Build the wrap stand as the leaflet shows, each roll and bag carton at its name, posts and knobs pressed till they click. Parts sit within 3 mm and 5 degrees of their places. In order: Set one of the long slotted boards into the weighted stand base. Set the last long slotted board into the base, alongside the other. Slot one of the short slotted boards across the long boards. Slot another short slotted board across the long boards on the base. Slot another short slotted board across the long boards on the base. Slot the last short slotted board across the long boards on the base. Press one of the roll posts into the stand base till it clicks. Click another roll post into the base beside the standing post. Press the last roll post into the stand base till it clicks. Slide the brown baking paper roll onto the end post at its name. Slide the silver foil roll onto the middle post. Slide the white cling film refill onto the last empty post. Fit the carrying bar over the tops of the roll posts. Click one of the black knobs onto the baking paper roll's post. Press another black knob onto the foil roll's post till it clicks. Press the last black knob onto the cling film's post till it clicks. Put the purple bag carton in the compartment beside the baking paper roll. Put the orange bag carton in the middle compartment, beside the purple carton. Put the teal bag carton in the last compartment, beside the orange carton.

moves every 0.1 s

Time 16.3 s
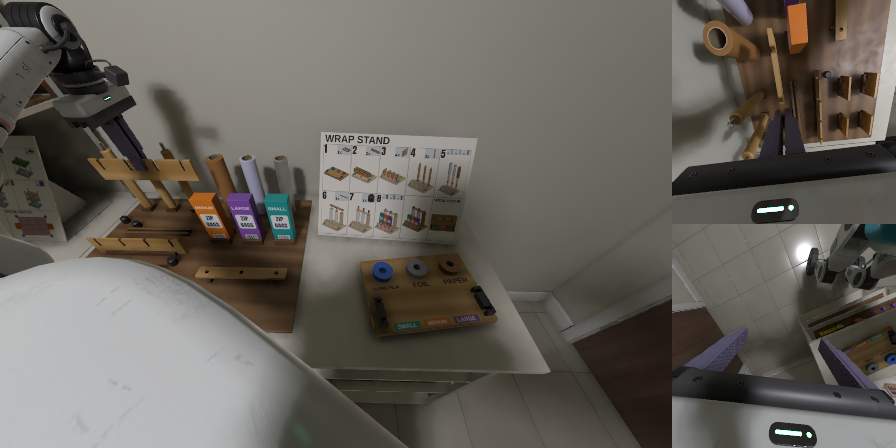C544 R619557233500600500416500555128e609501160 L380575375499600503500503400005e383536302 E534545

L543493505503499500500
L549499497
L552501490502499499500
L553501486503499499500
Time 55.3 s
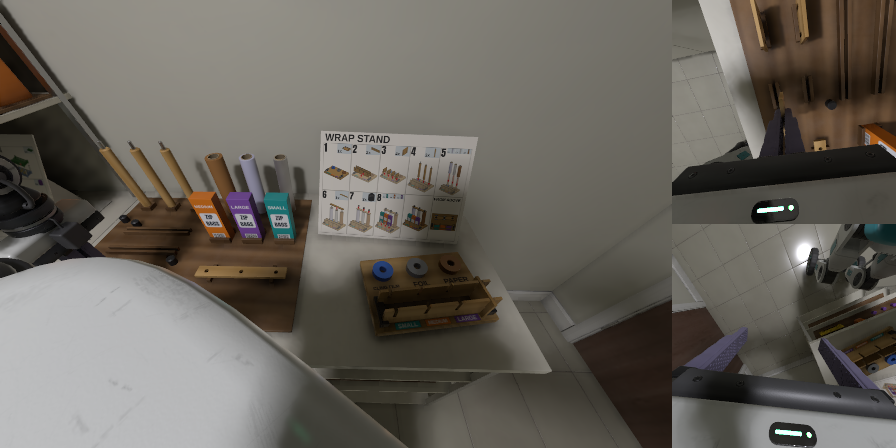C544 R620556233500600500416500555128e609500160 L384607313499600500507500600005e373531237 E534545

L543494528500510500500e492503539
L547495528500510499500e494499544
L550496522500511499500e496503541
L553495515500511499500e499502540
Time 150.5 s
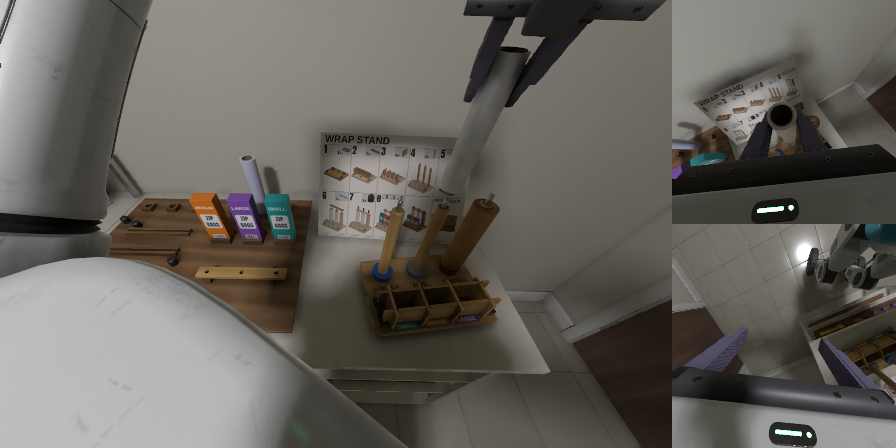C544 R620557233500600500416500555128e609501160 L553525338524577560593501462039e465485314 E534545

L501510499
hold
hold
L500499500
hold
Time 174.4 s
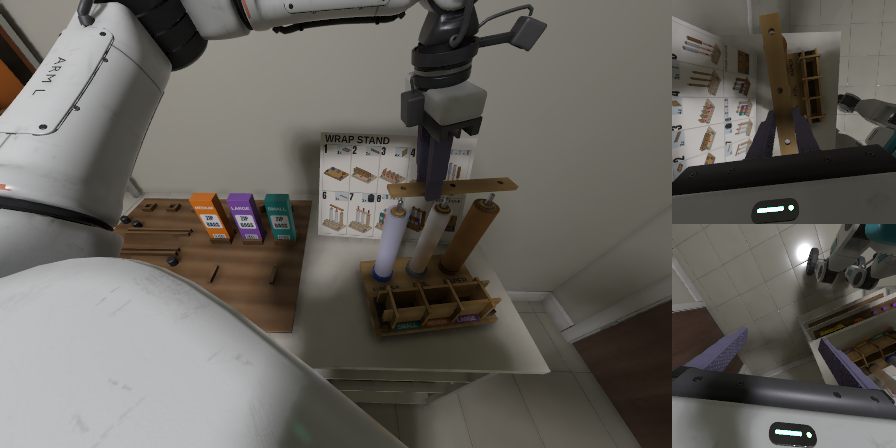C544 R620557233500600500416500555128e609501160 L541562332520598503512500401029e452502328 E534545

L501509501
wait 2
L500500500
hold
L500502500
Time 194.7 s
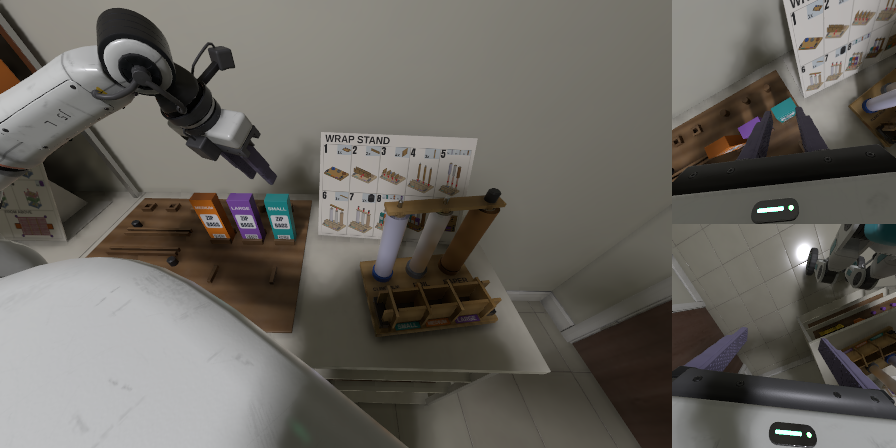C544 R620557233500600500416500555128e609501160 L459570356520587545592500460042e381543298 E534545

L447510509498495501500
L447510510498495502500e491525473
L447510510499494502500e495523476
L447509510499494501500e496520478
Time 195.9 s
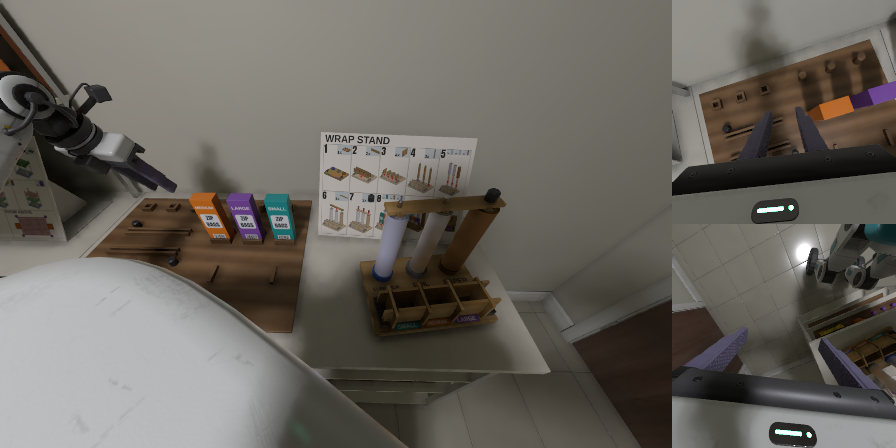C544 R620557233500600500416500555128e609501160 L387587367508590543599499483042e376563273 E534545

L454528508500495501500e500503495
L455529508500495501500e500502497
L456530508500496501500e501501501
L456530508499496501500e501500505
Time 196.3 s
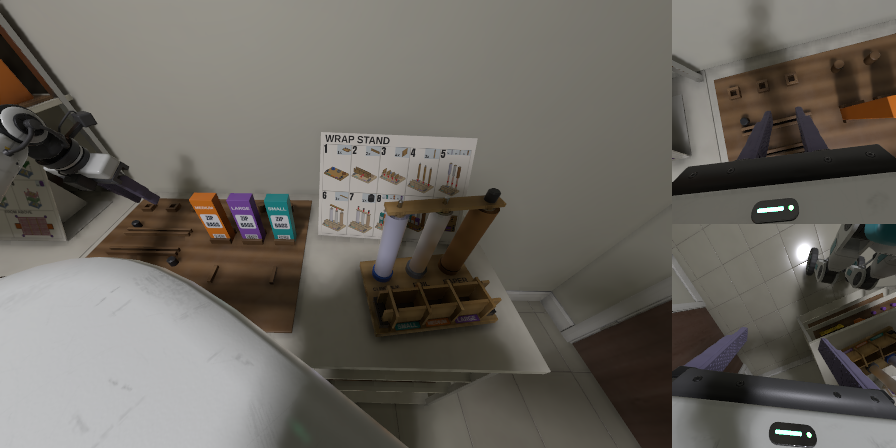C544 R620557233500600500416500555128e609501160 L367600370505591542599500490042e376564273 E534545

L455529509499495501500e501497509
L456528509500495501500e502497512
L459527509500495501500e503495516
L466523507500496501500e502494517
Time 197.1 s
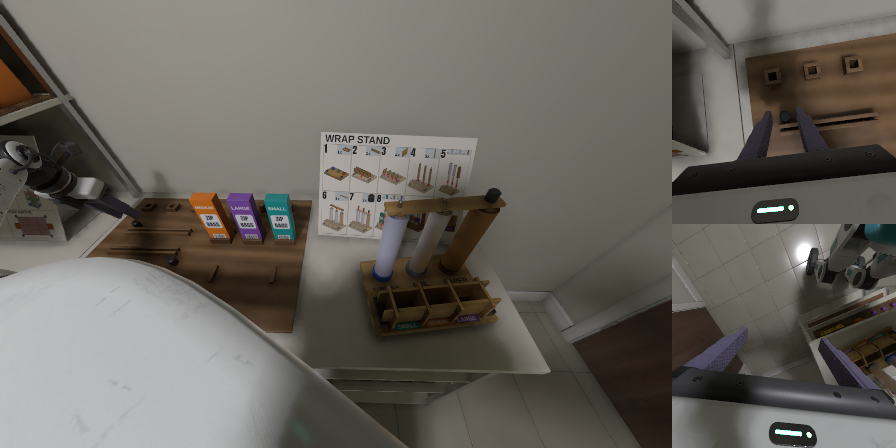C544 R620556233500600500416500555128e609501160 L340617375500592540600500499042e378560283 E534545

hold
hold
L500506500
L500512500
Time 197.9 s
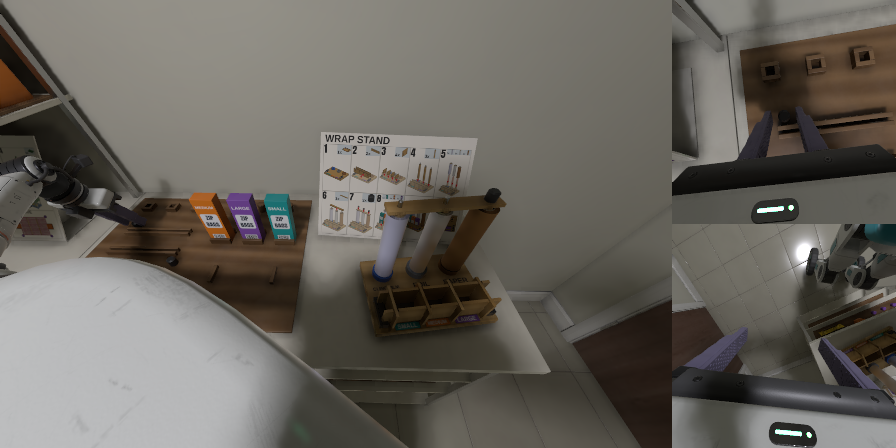C544 R620556233500600500416500555128e609501160 L340625375500592540600501500042e378562283 E534545

L500507500501501499460
L499503501500500500460
L500500501
L500500500500500500462
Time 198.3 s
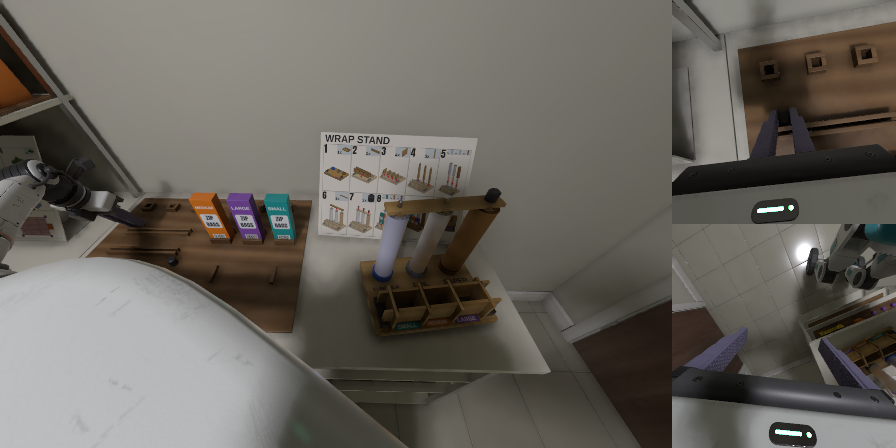C544 R620556233500600500416500555128e609501160 L340627375500591541600500499021e379563283 E534545

hold
hold
hold
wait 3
L500491500
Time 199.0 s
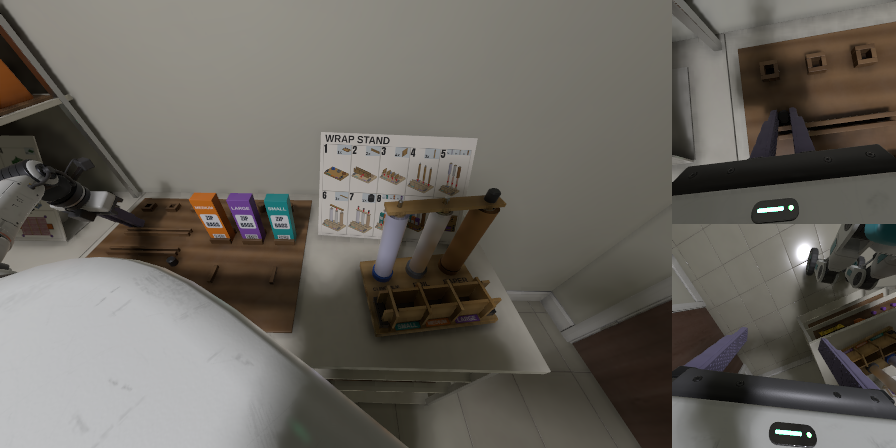C544 R620556233500600500416500555128e609501160 L340627375500591541600500499021e379563283 E534545

L501480500e498497499
L504471500e498496497
L509468499e496495494
L522468496500501500500e495499487
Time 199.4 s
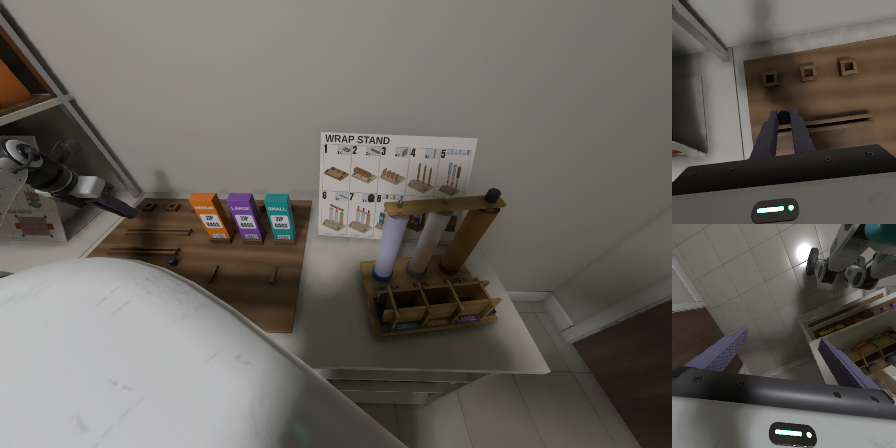C544 R620556233500600500416500555128e609501160 L343614375500591541600500499021e377561281 E534545

L535470492500502500500e496504482
L543472490e497505482
L547473491499502499500e499505487
L548474491499502499500
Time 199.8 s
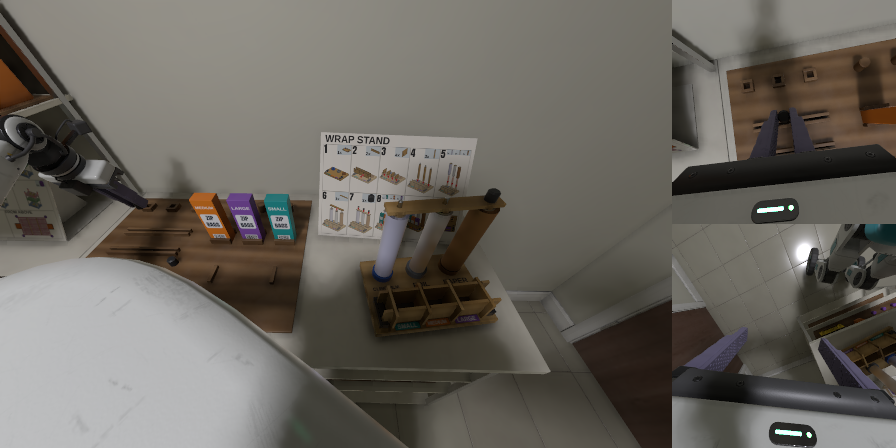C544 R620557233500600500416500555128e609501160 L359603371500591541600501497021e376563274 E534545

L548474491500502499500
L548473490500502499500e500500498
L548473490499502499500e500499502
L548474491499502499500e500497507
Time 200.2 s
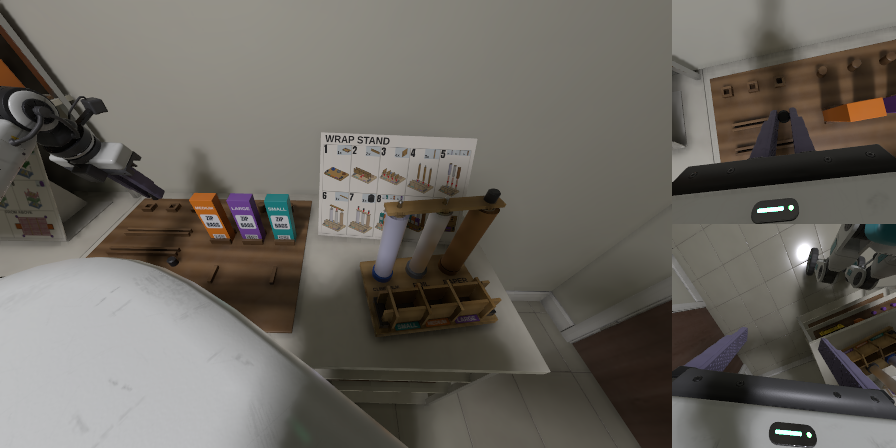C544 R620557233500600500416500555128e609501160 L383590367501591541600501494021e376563272 E534545

L548475490499502499500e500495510
L550476490500503499500
L551479490e498484511
L552484490499502499500
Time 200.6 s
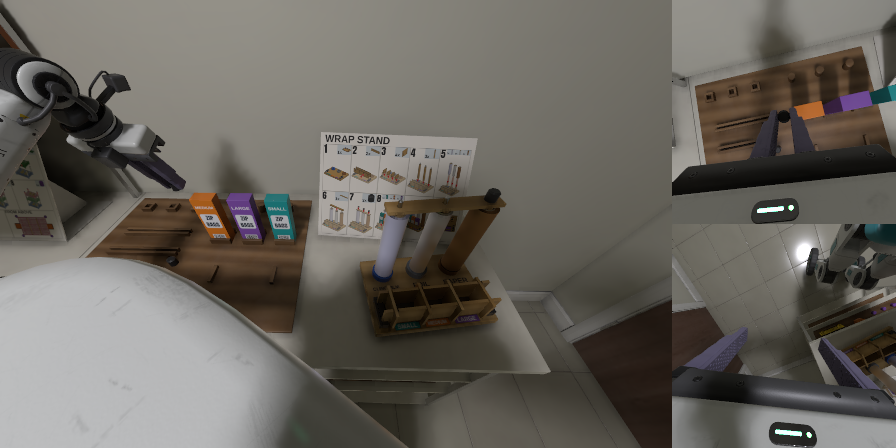C544 R620557233500600500416500555128e609501160 L404580363502591541600501492021e375559276 E534545

L553488490499502499500
L554490489499503499500
L554490489e505485525
L553490489500502499500e508483528
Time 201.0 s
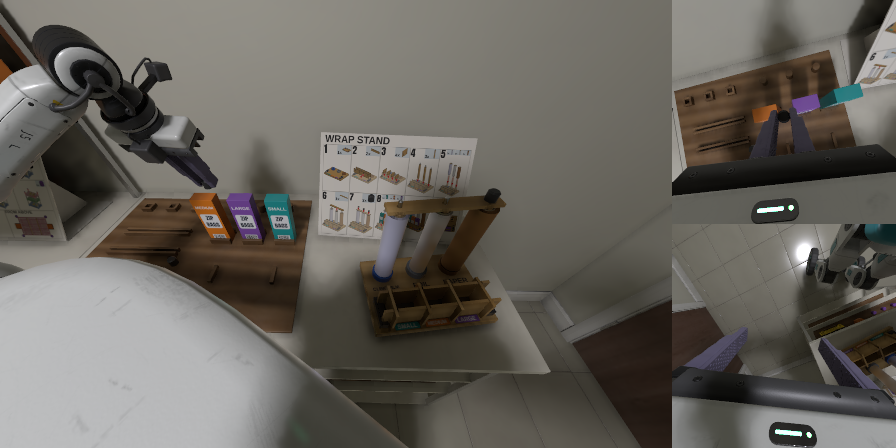C544 R620557233500600500416500555128e609501160 L428575358504591541599501489021e376552285 E534545

L553490490500502499500e509478529
L553490489500503499500e512474531
L553490489
L553490489500502500500
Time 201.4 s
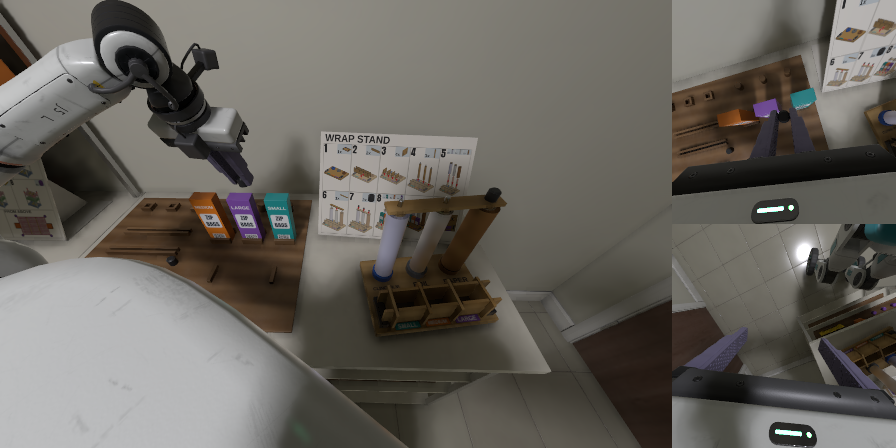C544 R620556233500600500416500555128e609501160 L451570354505591541599501486021e382540299 E534545

L553490489500502500500
L553491489499502499500e530464532
L553490490499502499500e534461529
L553489490500502499500e538462526
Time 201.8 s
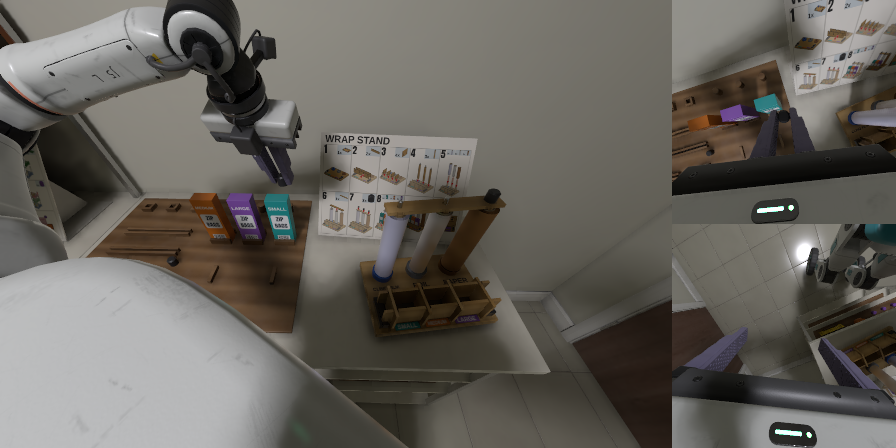C544 R620557233500600500416500555128e609501160 L475566349506591540599501483021e395524315 E534545

L553490489500502499500
L553490489500503499500
L553490489
L553490489500502499500e550474512
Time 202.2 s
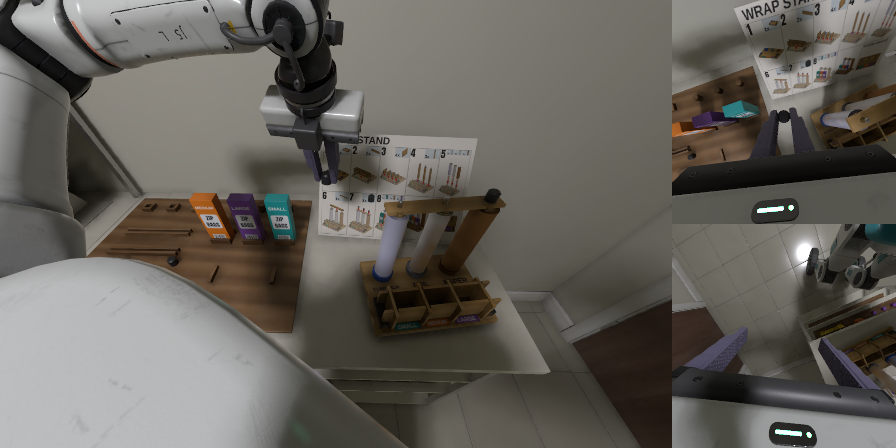C544 R620557233500600500416500555128e609501160 L498562345507591540598501480021e416510324 E534545

L553490489500502499500e550476508
L553490489500503499500e551481505
L553491490e551484502
L553493490500502500500e551486498
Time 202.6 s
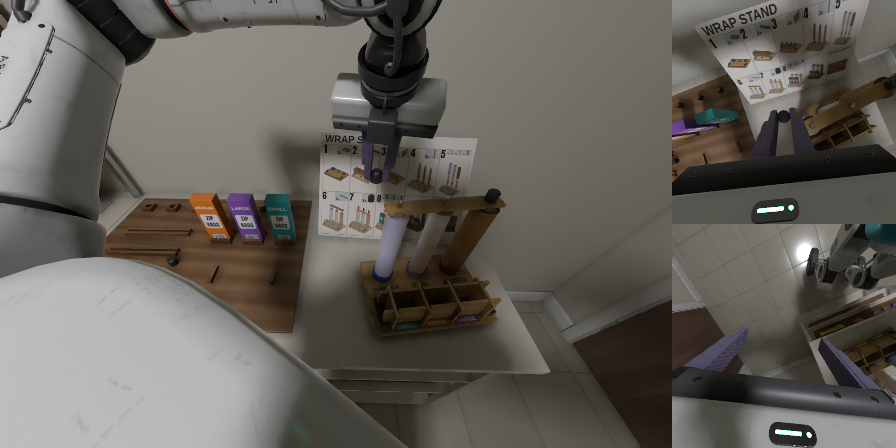C544 R620557233500600500416500555128e609501160 L521558340509592539597501477021e439501327 E534545

L553493489501502500500
L553494489501503499500
L552496489
L545500491500502499500
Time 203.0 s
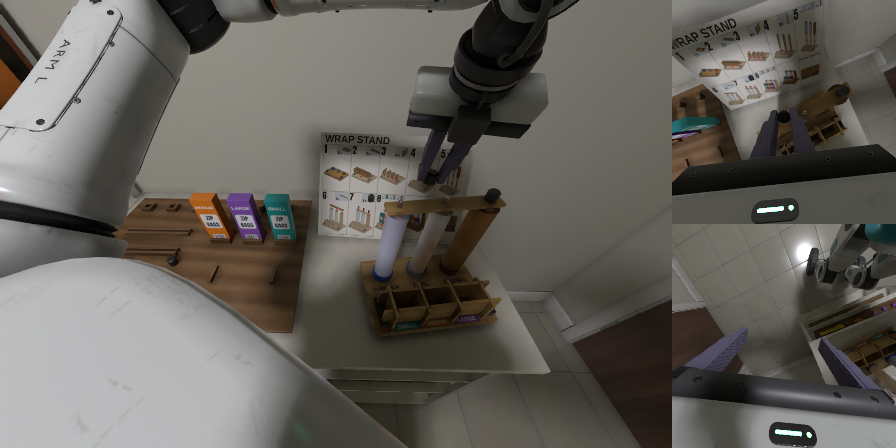C544 R620557233500600500416500555128e609501160 L544556336509591539597501475021e462497324 E534545

L535504493
L520510497
L508513499
L502510500
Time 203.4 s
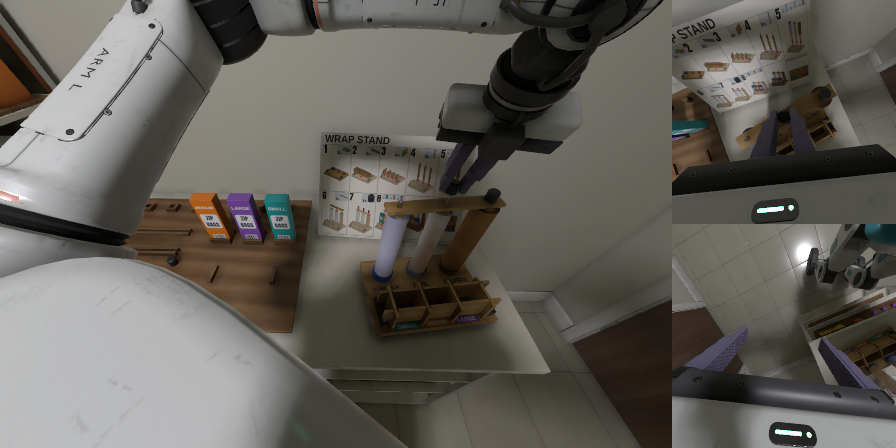C544 R620557233500600500416500555128e609501160 L552560334510591539596501474021e472499322 E534545

hold
hold
hold
L499502500
L499505500
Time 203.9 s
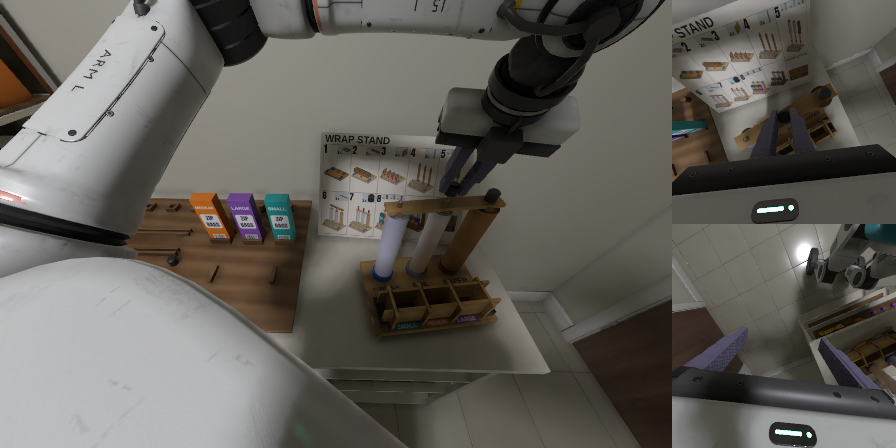C544 R620557233500600500416500555128e609501160 L552561334510591539596500474021e471500323 E534545

L500507501
L500508501
L500510500
L499511500
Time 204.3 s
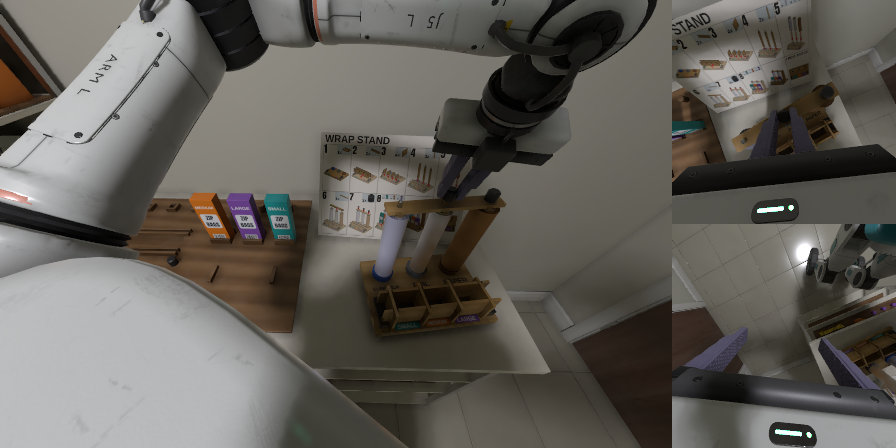C544 R620557233500600500416500555128e609501160 L552564335511591540596500474021e472501324 E534545

L500515500
L501512501
L500515500
L500518500
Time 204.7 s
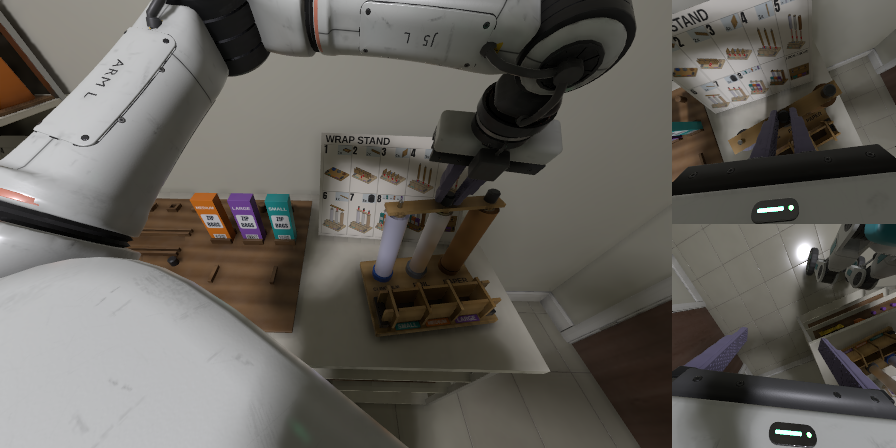C544 R620557233500600500416500555128e610501160 L553566335511590541597500474021e472502325 E534545

L500519501498501501500
hold
hold
L500513501
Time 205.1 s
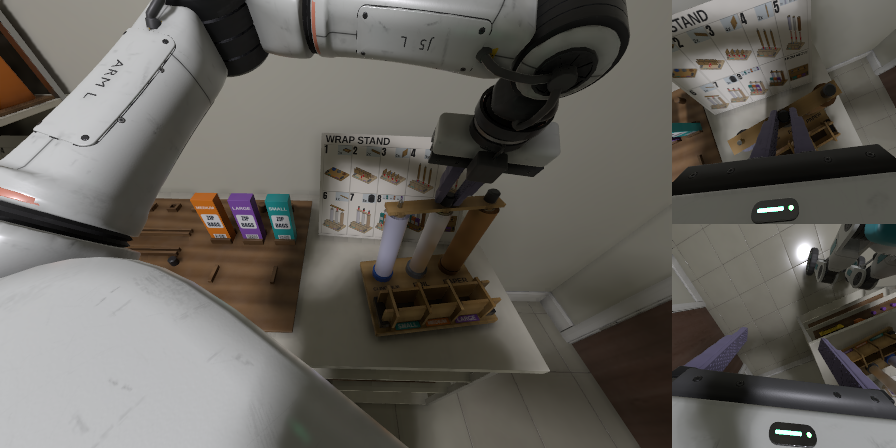C544 R620557233500600500416500555128e610501160 L553567335512590542596499473021e472502325 E534545

L500509500
L500504500
L500500500
L500498500
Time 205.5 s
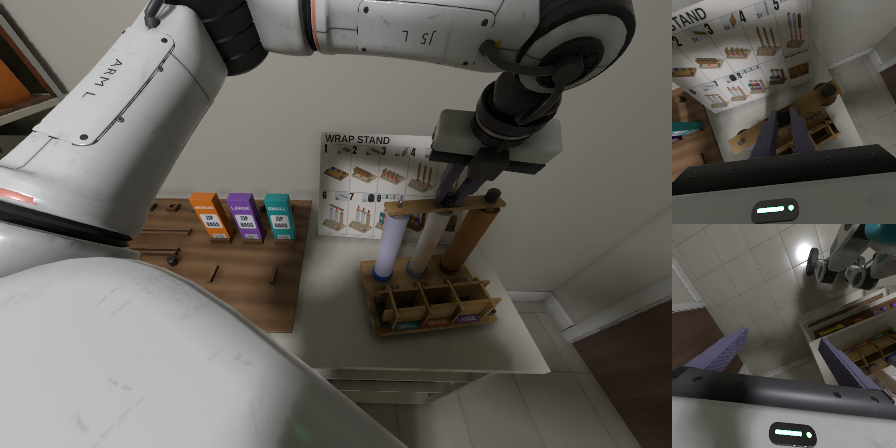C544 R620556233500600500416500555128e609501160 L552566334511591540596500473021e471502324 E534545

L500497500
L500496500
hold
hold
L500496500500500500517
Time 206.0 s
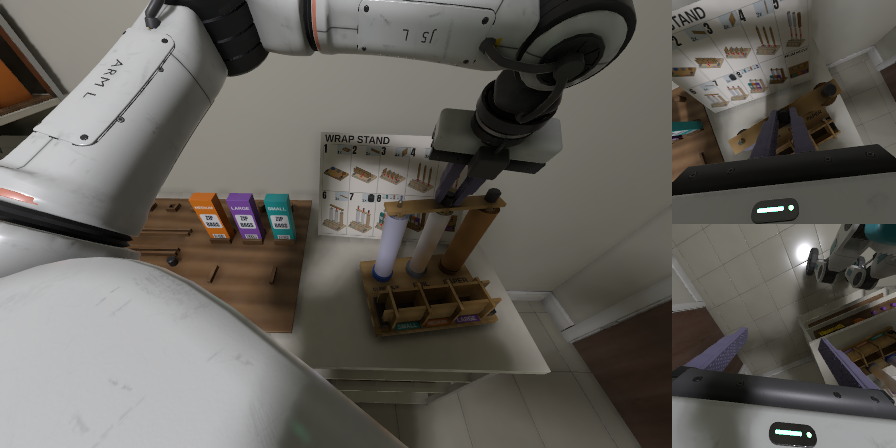C544 R620556233500600500416500555128e609501160 L552566334511591539596500473021e471502324 E534545

hold
hold
hold
hold
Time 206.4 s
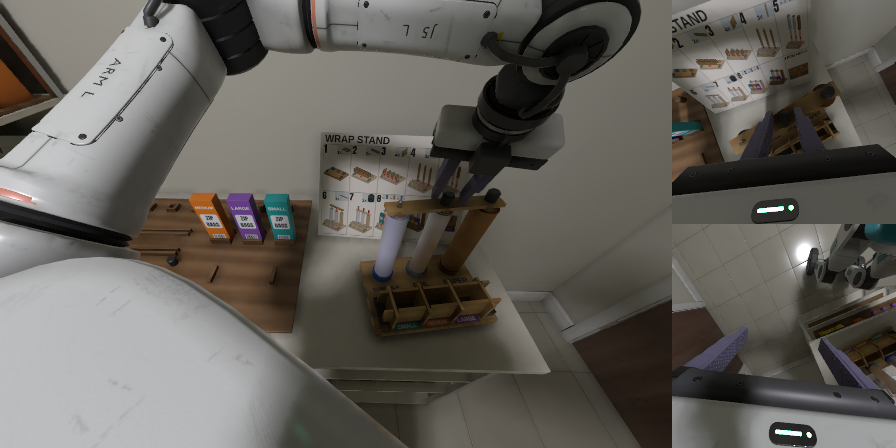C544 R620556233500600500416500555128e609501160 L552565335511591539596500473038e471502324 E534545

hold
L500498500
L500490500
L495483500
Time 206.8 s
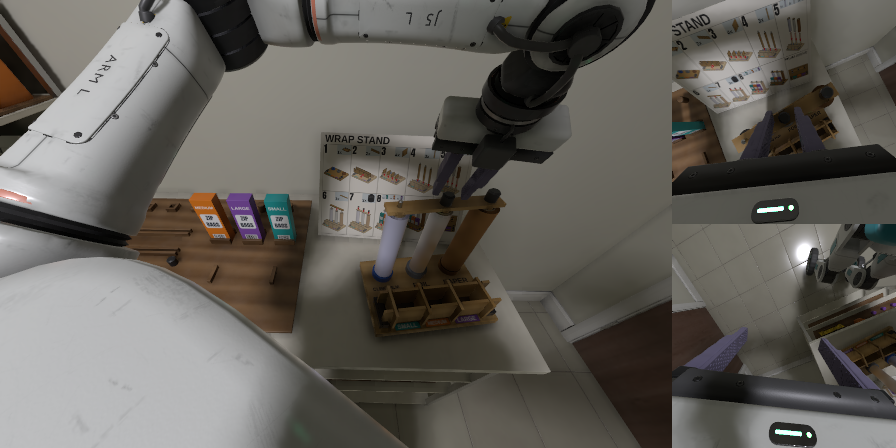C544 R620557233500600500416500555128e609501160 L552562335511591539596500473038e471501324 E534545

L487479500499499501500e489488497
L475482501498498501504
L461491502497496501500
L450500503496495501500
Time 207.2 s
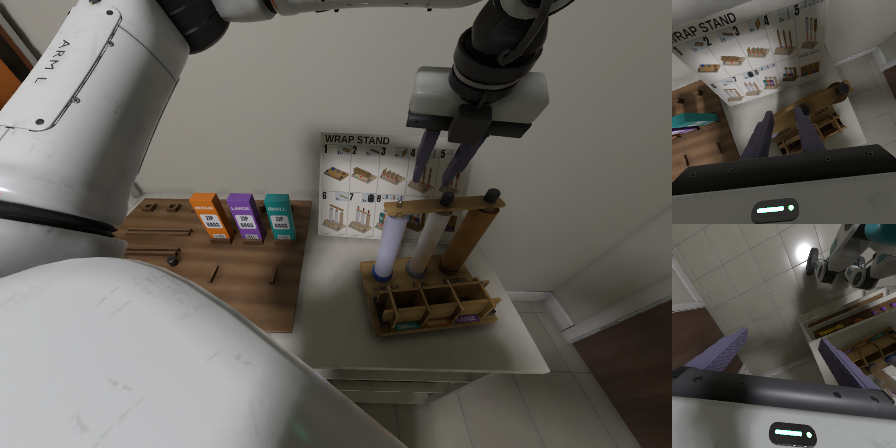C544 R620557233500600500416500555128e609501160 L539556335509593537597500477042e462497324 E534545

L445504503496495501500
L444507502496495501500
L445511502496495502500
L446515502496495502500
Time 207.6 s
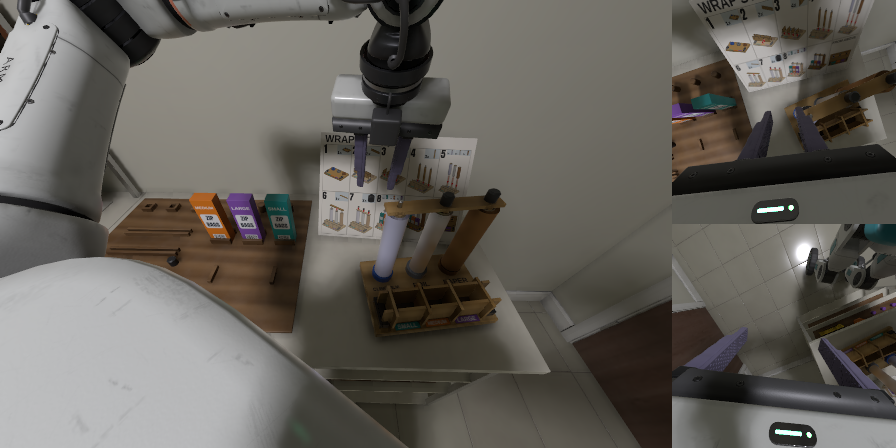C544 R620557233500600500416500555128e609501160 L515560336505595532599500484042e440501327 E534545

L447519502496495501500e452517499
L449522502496495501500e452519496
L449523503496495501500e454521492
L450524503496495502500
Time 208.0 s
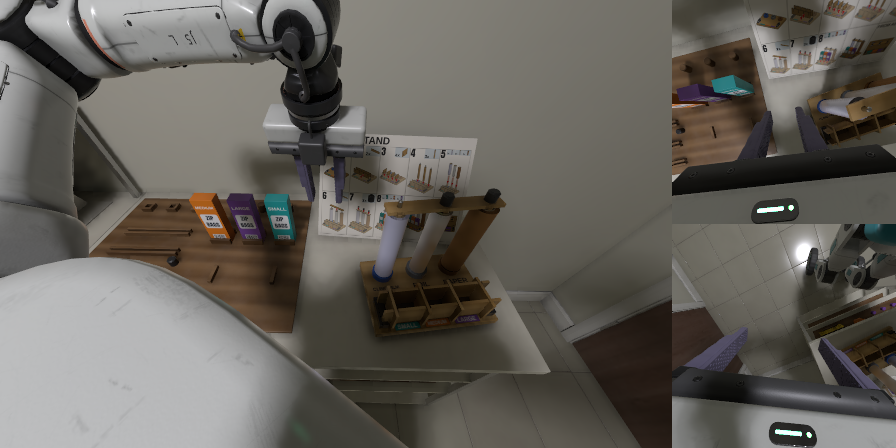C544 R620557233500600500416500555128e609501160 L492569337503596527600499492042e418510325 E534545

L450524502496495501500
L450524502496495501500
L449523502496495501500
L449523502496495501500
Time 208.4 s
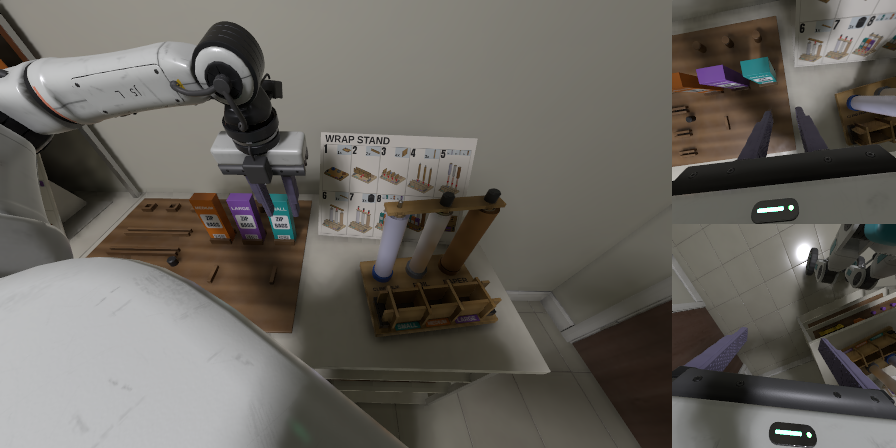C544 R620557233500600500416500555128e609501160 L470580337501598521600499499042e398524317 E534545

L450524502496496501500
L450524502496496501500
L450523502496495501500
L450523502497495501500
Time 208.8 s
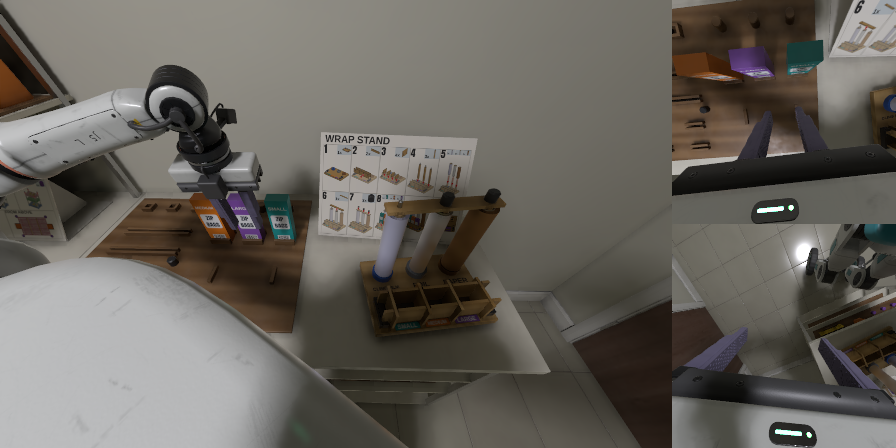C544 R620557233500600500416500555128e609501160 L448590338499599515600500505042e382539300 E534545

L450523503497495500500e481531459
L450523503496495500500
L450524502496495500500
L450524502497495501500
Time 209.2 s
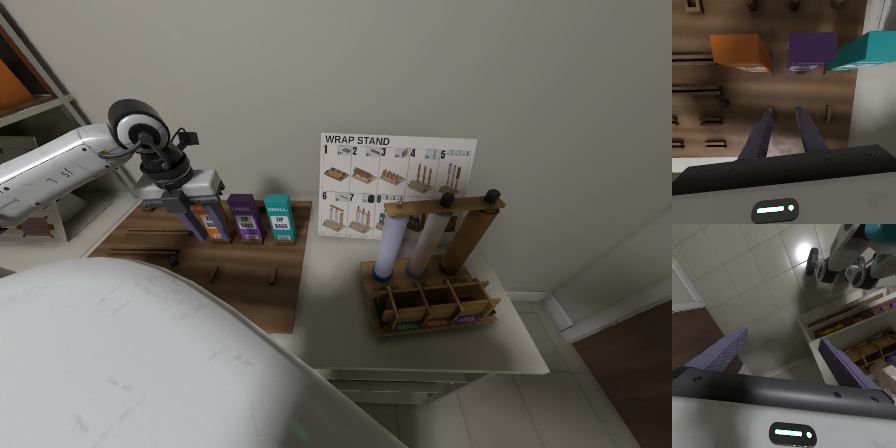C544 R620557233500600500416500555128e609501160 L425601338500600509599499513042e375551282 E534545

L451523502497495501500e491504468
L450522502497496500500e494501473
L450522503497496500500e496503477
L452522503497495500500e498503483
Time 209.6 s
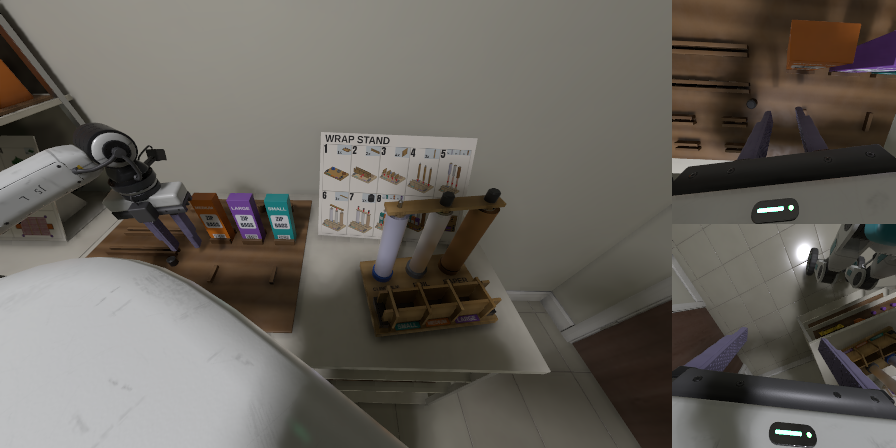C544 R620556233500600500416500555128e609501160 L403611339500600504598500520042e373553270 E534545

L454522502497495500500e499502488
L461519502498496500500e499500492
L472514501498498501500e500502497
L484507501499499501500e500501499
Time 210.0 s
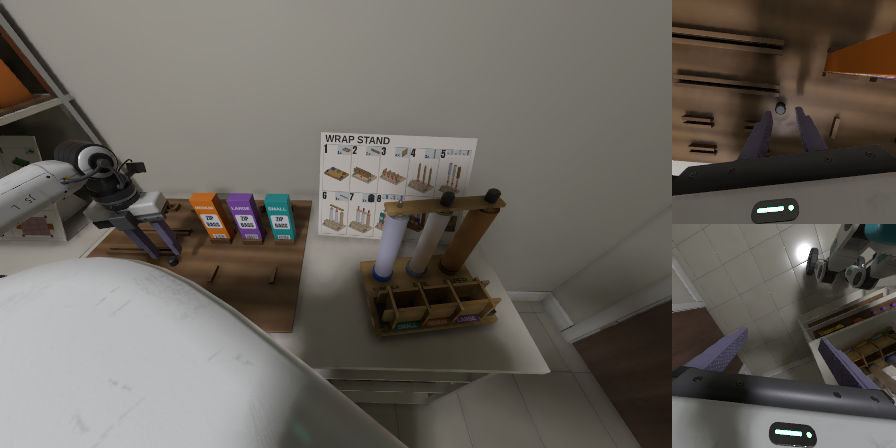C544 R620557233500600500416500555128e609501160 L388618339500600500597500524042e372554266 E534545

L494502501
hold
hold
L500500500
L500501500
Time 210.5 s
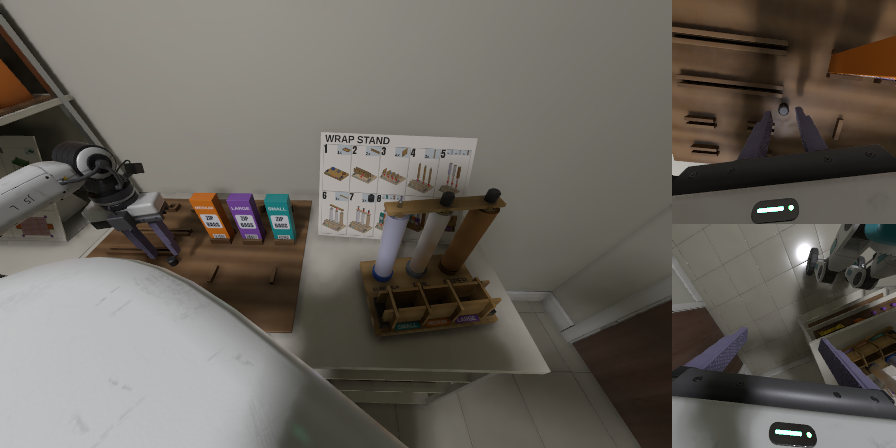C544 R620557233500600500416500555128e609501160 L388619339500600500597500524042e372554266 E534545

L500506500
L500512500
L500516500
L500517500
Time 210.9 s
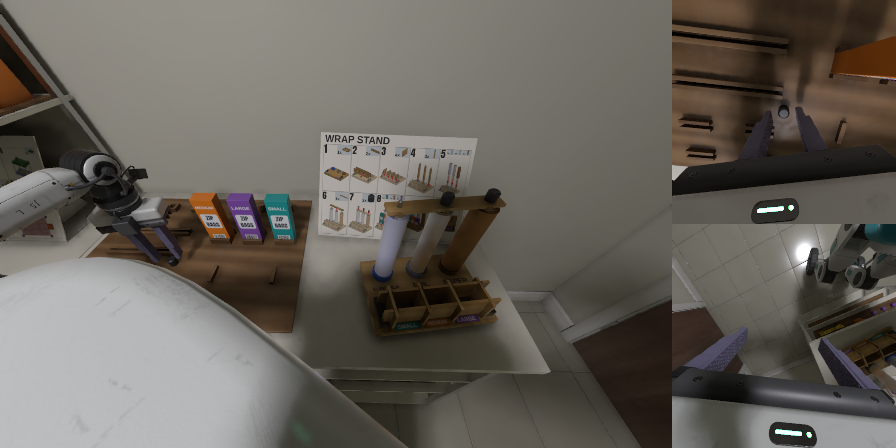C544 R620557233500600500416500555128e609501160 L388623340500600500597500524042e372554266 E534545

L500515500e501504500
L500512500500499500460
L500507500500499500460
L500503500500500500460
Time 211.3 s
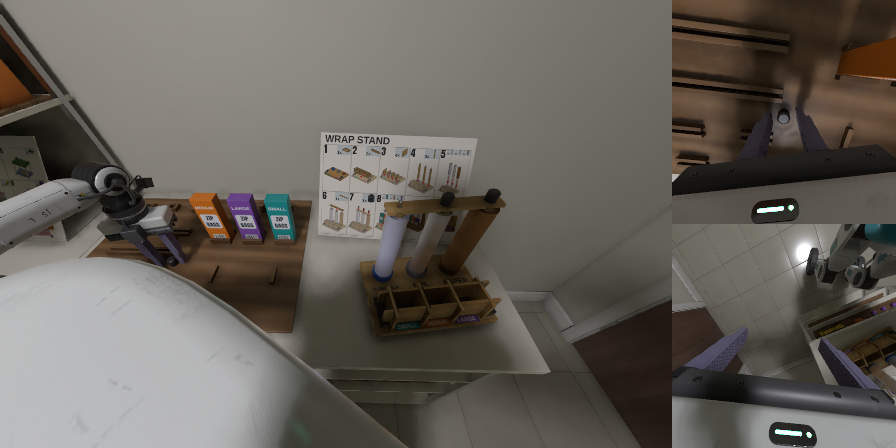C544 R620557233500600500416500555128e609501160 L388628340500600500597500525042e373555266 E534545

hold
hold
L500500500500500500473
hold
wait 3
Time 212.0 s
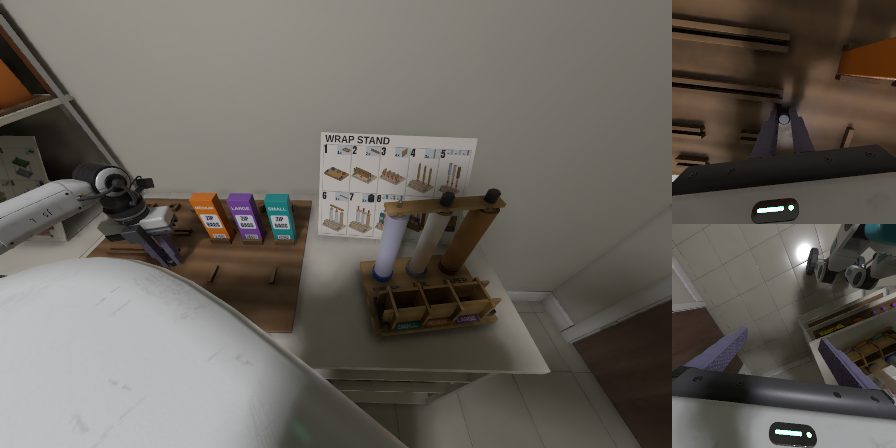C544 R620557233500600500416500555128e609501160 L388629340500600500597500525020e373555266 E534545

L500490500
L501480500
L505472500e500499502
L510469499
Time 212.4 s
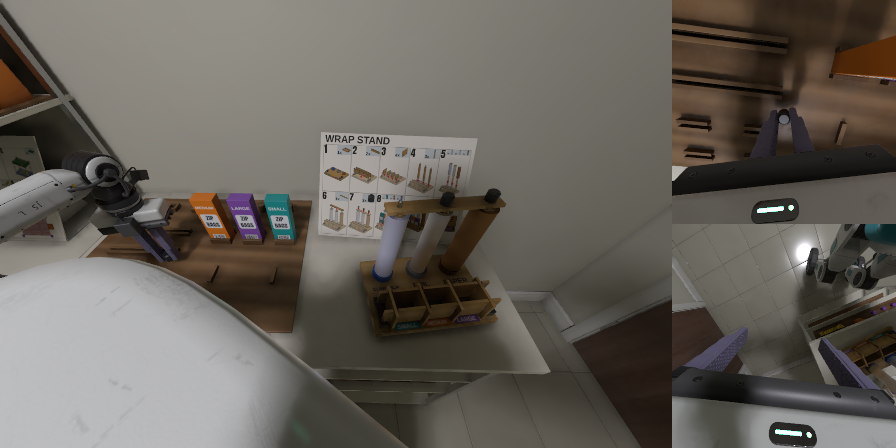C544 R620557233500600500416500555128e609501160 L388621340500600500597500525020e372554266 E534545

L525471498
L539475497
L547477497e502497518
L550478497
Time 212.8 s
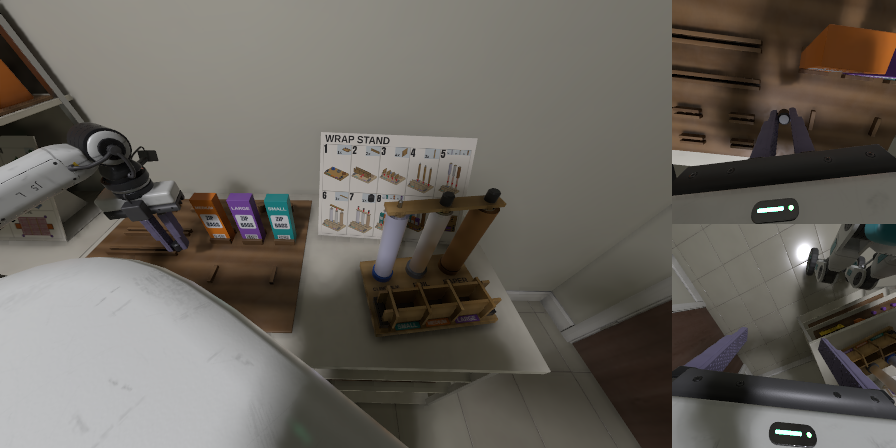C544 R620557233500600500416500555128e609501160 L403609339499600500597501525020e373552271 E534545

L551479497e503485526
L551480496
L551479496
L550479496
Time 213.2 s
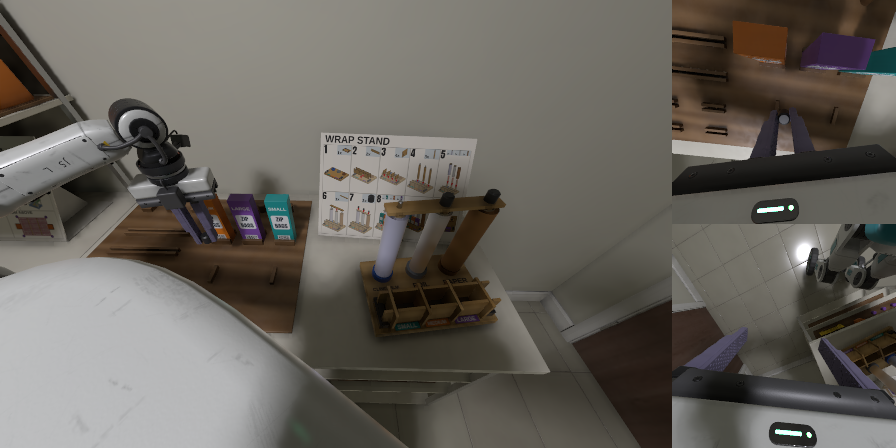C544 R620557233500600500416500555128e609501160 L426600337499600500597501525020e375546284 E534545

L550479496
L550479496
L551479497
L551479497
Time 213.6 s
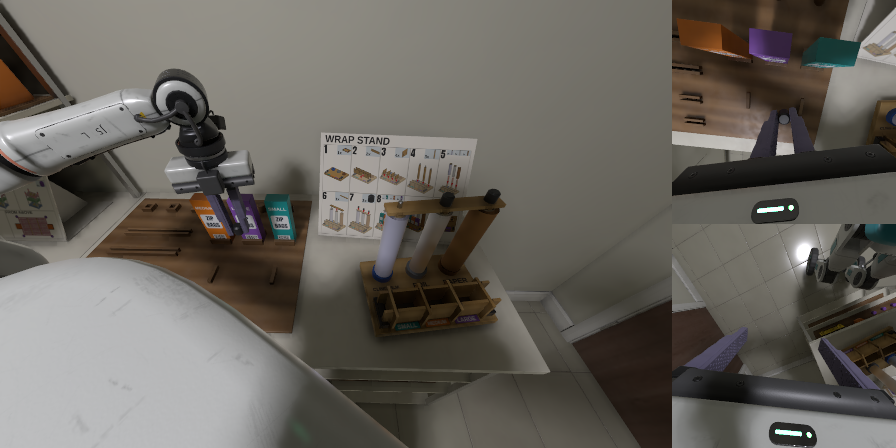C544 R620557233500600500416500555128e609501160 L445592336499600500597501525020e383538302 E534545

L551479496
L550479496e534475534
L550479496e538473531
L550478497e540473527
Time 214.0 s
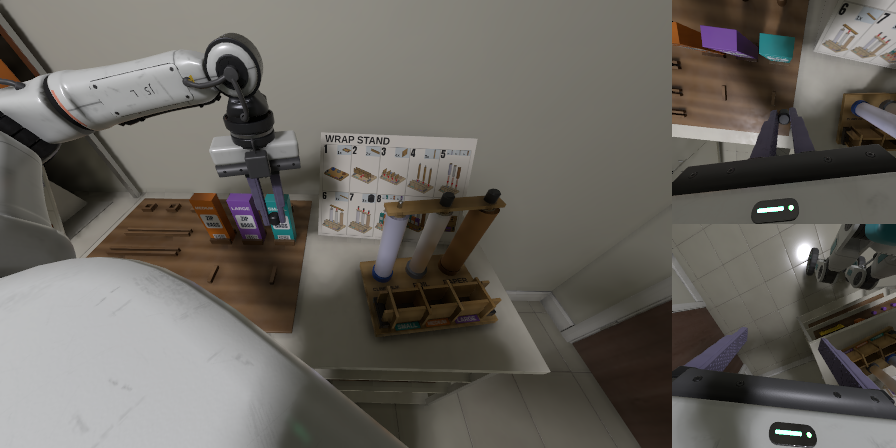C544 R620557233500600500416500555128e609501160 L470581335499600500597501525020e399526318 E534545

L551479497e544474524
L551479497e545476520
L551479496e546477516
L550479496
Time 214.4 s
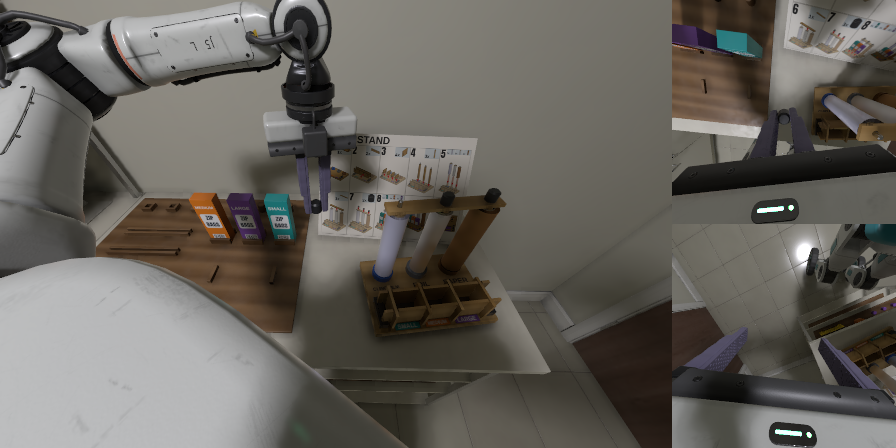C544 R620557233500600500416500555128e609501160 L493572333499600500597501525020e419515328 E534545

L550479496
L550479496
L551479497
L549480497
